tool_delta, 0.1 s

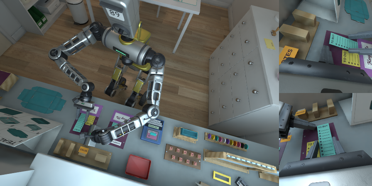R -290 833 205, -19 57 -80, -97 0 23, 46. L -266 836 109, -75 65 14, 19 1 98, 0. Base. Camera 852, 8 90 43, 100 -9 0

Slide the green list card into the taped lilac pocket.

R498500499500500500515 L493501504499498499500 B500500500
